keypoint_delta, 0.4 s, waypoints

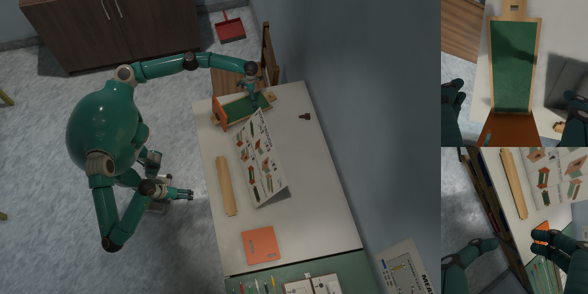R -249 1599 509, 55 83 9, 84 -54 -10, 47, tips 0 -32 130, 12 32 130, -12 31 130. L 47 1688 1096, -7 100 -3, 43 0 -90, 126, tips 0 88 137, 12 -86 139, -12 -86 139. Base. Camera 1827, -5 90 43, 100 6 0

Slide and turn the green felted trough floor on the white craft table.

R500500500504498500497503501t500499500i500500500m500500500 L478613497502500501497499499i500500500m500500500 B500500500
